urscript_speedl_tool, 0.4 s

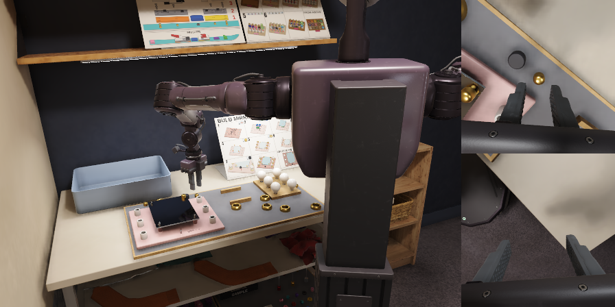R 483 537 1239, 0 100 0, 28 0 96, 69. L -169 614 1341, 0 100 0, 58 0 82, 30. Base. Camera 1459, -1 34 94, 100 4 0

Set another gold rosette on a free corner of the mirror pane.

speedl(in_tool([0.000, 0.001, 0.000, 0.00, 0.00, 0.00]), a=5) # right
rq_move(95) # right
speedl(in_tool([0.002, 0.002, 0.025, 0.00, 0.00, 0.00]), a=5) # left
rq_move(185) # left
set_base([0.000, 0.000, 0.000])
